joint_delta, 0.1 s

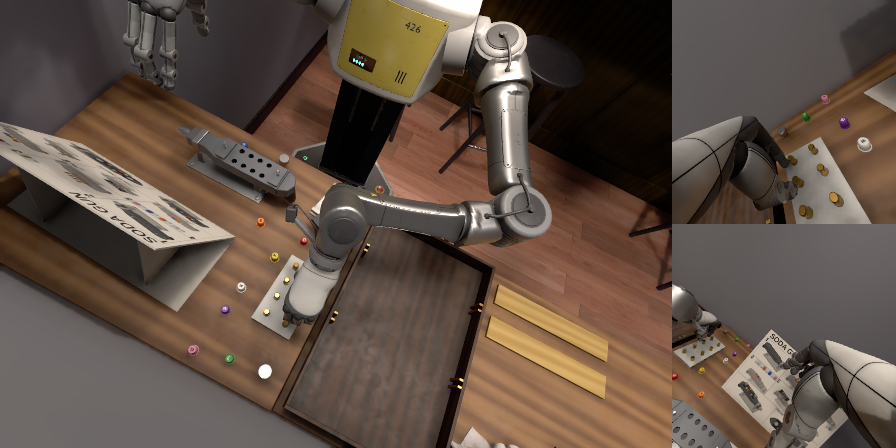R joints 90 81 -42 109 -91 98 -130, 514 -258 374, 0 0 -100, 100 0 0, 104, tips 9 -10 133, 25 112 135, 7 113 135, -11 113 131. L joints 74 37 -71 99 45 -80 79, 726 40 71, 0 0 -100, -100 0 0, 11, tips 15 -31 134, 17 -70 136, 7 -47 80, -11 -43 72. Torso joints 654. Base. Camera 882 40 766, -46 1 -89, -34 92 19

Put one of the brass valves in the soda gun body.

Rt500500500 L495498498498494503502501t500501499i500500500m499500500r500500500 B500500500
